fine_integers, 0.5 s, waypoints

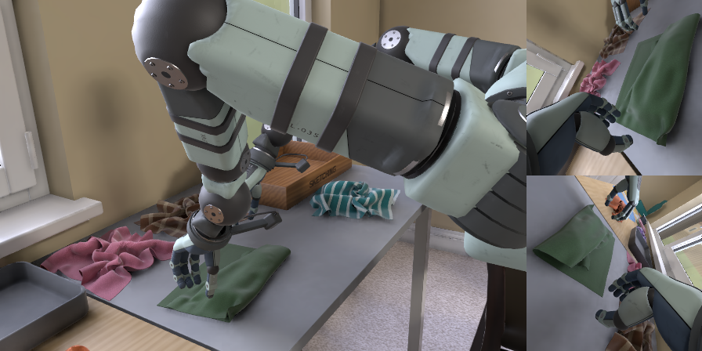R 615 -103 793, 13 3 -99, 18 98 5, 35, tips 13 17 104, 18 64 105, 3 65 105, -11 66 102. L 506 152 799, 0 5 -100, -96 29 1, 33, tips 12 -16 104, 18 -62 105, 3 -62 105, -11 -62 102. Base. Camera 13 657 1223, 55 -77 -33, -82 -57 -4
61487,-10295,79260,2826,30025,622,3487,1265,1690,10440,1771,6389,10526,333,6487,10505,-1055,6562,10238,50587,15171,79895,-18468,25004,557,3292,1223,-1630,10434,1790,-6185,10510,302,-6178,10503,-1073,-6222,10217,0,0,0

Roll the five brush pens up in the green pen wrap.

61755,-8634,78922,1217,29782,634,2757,1255,2062,10401,1769,6047,10540,334,6304,10516,-1054,6291,10239,53361,15373,80158,-13564,27618,518,3293,1236,-1604,10435,1787,-6122,10506,305,-6185,10499,-1071,-6228,10214,-28,-9,-1
